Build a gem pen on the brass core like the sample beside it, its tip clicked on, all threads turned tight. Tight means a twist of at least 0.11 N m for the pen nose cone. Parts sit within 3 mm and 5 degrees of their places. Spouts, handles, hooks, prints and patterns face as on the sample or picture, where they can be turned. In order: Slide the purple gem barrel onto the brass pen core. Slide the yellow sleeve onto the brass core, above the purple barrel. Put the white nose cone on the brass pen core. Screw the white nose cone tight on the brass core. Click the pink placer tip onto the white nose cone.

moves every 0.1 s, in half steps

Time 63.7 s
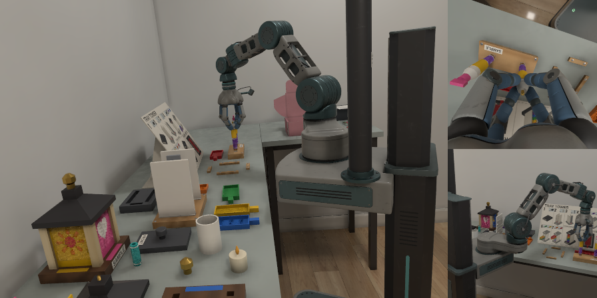C515 R504579618500600500436500423016t500483657i517500657m500518657r482500657e549492566

R500498500500610500500
R498498501500610500500i487500493r513500493e498498501
R500498500500610500500m500486493
R502498499500610500500
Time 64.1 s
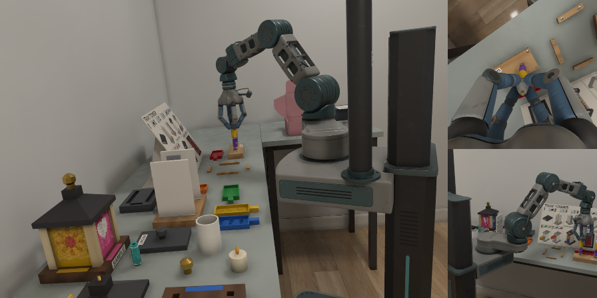C515 R504579618500600500400500492015t500484657i517500657m500518657r483500657e548491566

R500500500500610500500
R500500500500608500500
R500500500500608500500
R500500500500610500500
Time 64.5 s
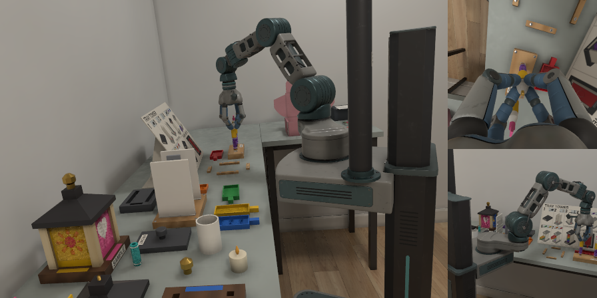C515 R504579618500600500425500566015t500484657i517500657m500518657r483500657e547490565

R499500498500610500500e498500499
R499500498500610500500
R502500499500610500500
R500500500500608500500
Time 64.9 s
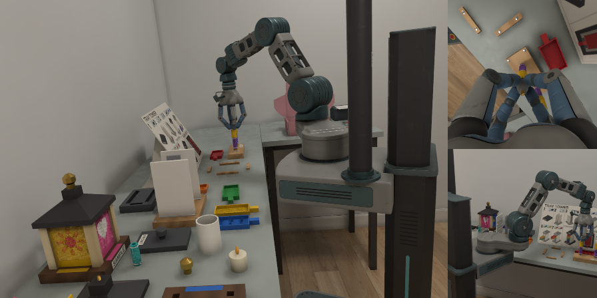C515 R504579618500600500496500600015t500484657i517500657m500518657r483500657e546489565

R500500500500608500500
R500500500501610502500
R500500500500610500500
R500500500500610500500
